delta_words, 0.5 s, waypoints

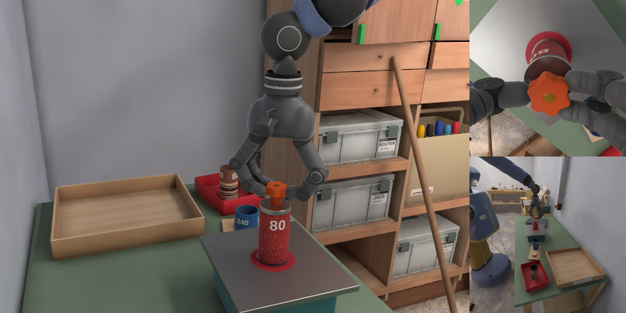R 79 303 653, 0 100 0, -89 0 46, 25, tips 0 -25 157, 15 24 159, -15 20 158. Camera 1338, 1 34 94, 100 -2 0

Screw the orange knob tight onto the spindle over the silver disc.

R up 2 near 1 cw 45 close 17t500517492i500484494m500488495
